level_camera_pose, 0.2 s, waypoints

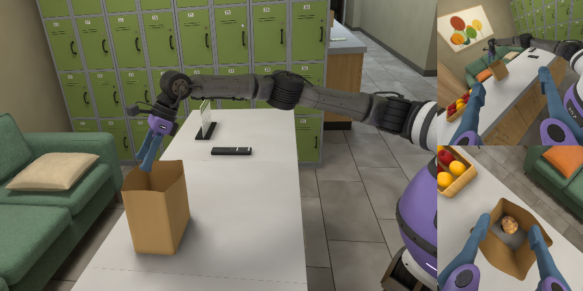R -224 401 788, -47 84 -26, -34 10 94, 73. L 439 195 467, -68 17 72, 73 9 67, 100. Camera 656, -3 43 90, 100 8 0
R444600447453584474466510594073 L610549367432517572573509567100

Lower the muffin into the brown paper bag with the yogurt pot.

R450595448449583477467506594073
